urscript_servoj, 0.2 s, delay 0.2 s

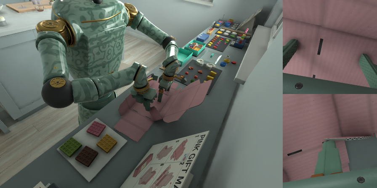R joints 92 36 -92 113 91 -88 13, 505 -98 844, 27 15 -95, 96 3 28, 0. L joints 74 25 -73 96 104 -118 110, 498 97 795, 0 0 -100, 7 -100 0, 109. Torso joints 241. Base. Camera 732 -547 1389, -38 63 -67, 81 58 8
servoj([1.6016, 0.6277, -1.6106, 1.9719, 1.5851, -1.5407, 0.2269]) # right
rq_move(255) # right
servoj([1.2831, 0.4428, -1.2813, 1.6839, 1.8225, -2.0572, 1.9180]) # left
rq_move(2) # left
set_torso([0.241])
set_base([0.000, 0.000, 0.0000])

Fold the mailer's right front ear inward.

servoj([1.6090, 0.8458, -1.6267, 2.0650, 1.7823, -1.5793, 0.0713]) # right
servoj([1.2608, 0.4432, -1.2778, 1.6754, 1.8036, -2.0392, 1.8952]) # left
rq_move(1) # left
set_base([0.000, 0.000, 0.0003])
